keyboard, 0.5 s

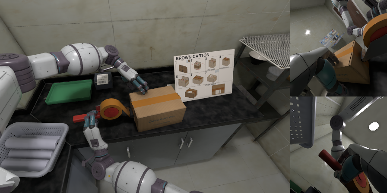R -265 591 433, -16 0 99, -12 -99 -2, 15, tips 23 40 153, 30 77 154, 5 75 153. L -45 568 613, 40 91 -8, -68 36 64, 90, tips 21 -2 153, 30 -113 155, 5 -113 154. Base. Head 20 46. Camera 702, 0 72 70, 100 0 0

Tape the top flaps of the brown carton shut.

R> d3 f10 k1 j4 x15 L> x15
